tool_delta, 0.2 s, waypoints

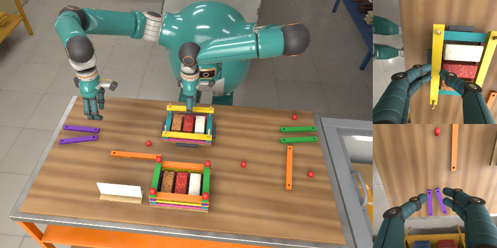R -283 686 675, 0 100 0, -10 0 -99, 31, tips 0 -25 146, 12 23 147, -12 23 147. L 19 756 767, 2 100 4, -10 4 -99, 14, tips 0 17 146, 12 -14 147, -12 -14 147. Base. Camera 839, 0 74 67, 100 0 0

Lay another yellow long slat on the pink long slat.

R500500500500500500501t500500500i500500500m500500500 L500499507500500500486t500494498i500505498m500504499
